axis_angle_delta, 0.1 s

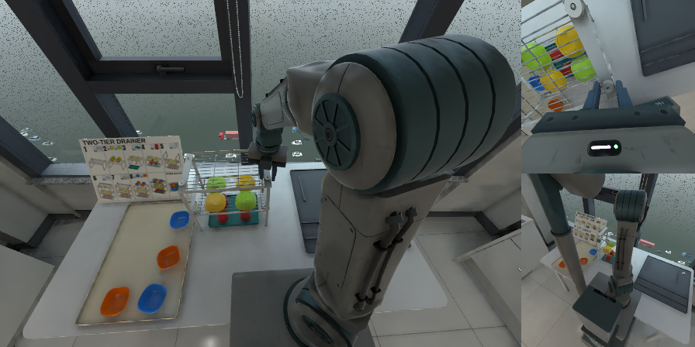R 421 97 300, 0 -2 -100, -25 -97 2, 28. Base. Camera 2 146 790, 66 -4 -75, -6 -100 0

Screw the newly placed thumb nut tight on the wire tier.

position: 0.0 0.0 0.0; rotation: 0.00 -0.24 0.97 0.1; gripper: 0.0
base: 0.0 0.0 0.0
